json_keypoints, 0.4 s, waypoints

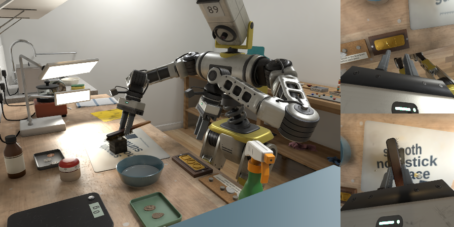R 472 -157 961, 37 5 -93, 15 -99 0, 24. L 321 104 988, 24 -16 -96, -56 -83 0, 37. Base. Camera 944 734 1324, -59 -75 -29, -79 62 0
{"right": {"points": [427.1, -163.1, 1072.1, 468.3, -135.2, 960.7, 474.8, -178.4, 960.9]}, "left": {"points": [292.4, 123.3, 1102.4, 305.3, 80.6, 987.5, 337.0, 127.5, 987.5]}, "base": [0.0, 0.0, 0.000]}

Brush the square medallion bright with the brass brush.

{"right": {"points": [414.6, -164.4, 1079.1, 456.1, -148.5, 967.2, 459.1, -168.3, 967.3]}, "left": {"points": [292.4, 123.2, 1102.2, 305.3, 80.5, 987.3, 336.9, 127.4, 987.3]}}
